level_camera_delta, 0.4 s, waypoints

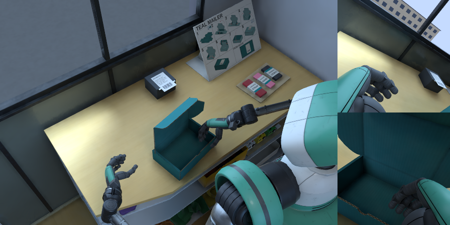R 157 1110 727, -28 90 -34, -81 -3 58, 36, tips 15 21 125, 21 72 125, 4 72 125, -12 73 122, -27 75 110. L -159 1063 603, 61 33 72, 77 -1 -64, 48, tips 15 -15 124, 21 -78 126, 4 -78 125, -13 -79 122, -27 -81 110. Base. Camera 1205, 0 78 62, 100 0 0

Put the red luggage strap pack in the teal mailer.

R502492500502500498505t500498500i500503500m500503500r500503500l500503500 L500500500500500500501t500500501i500500500m500500500r500500500 B500500500
